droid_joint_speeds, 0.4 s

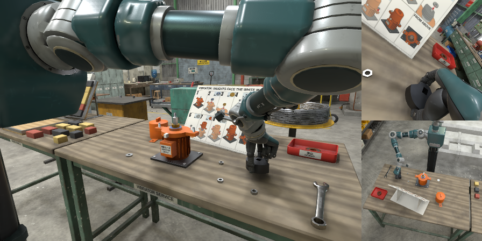R joints 55 81 -84 112 -146 47 -108, 481 -366 886, 0 0 -100, 97 -25 0, 51, tips 15 12 125, 24 79 126, 7 78 125, -10 42 56, -22 41 51. Torso joints 759. Base. Camera -159 -489 1190, 82 53 -23, 53 -85 -4

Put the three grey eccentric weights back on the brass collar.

[0.09, 0.05, 0.08, 0.15, 0.13, 0.17, -0.07, 0.62, 0.000, 0.000, 0.000, 0.000, 0.000, 0.000, 0.000, 0.000, 0.000, 0.000, 0.000, 0.000, 0.000, 0.000, 0.000, 0.000, 0.000, 0.000, 0.000]
